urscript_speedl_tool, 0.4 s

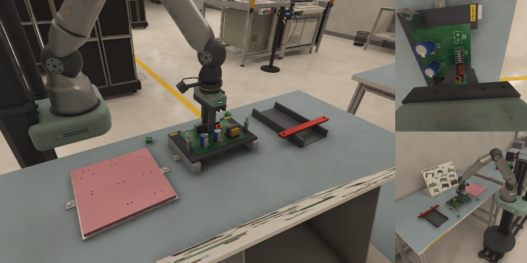R 42 400 623, 0 100 0, -51 0 86, 23. Base. Camera 460, 1 56 83, 100 -2 0

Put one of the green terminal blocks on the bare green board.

speedl(in_tool([-0.034, 0.016, -0.099, -0.01, -0.08, -0.31]), a=5)
rq_move(201)
set_base([0.000, 0.000, 0.000])
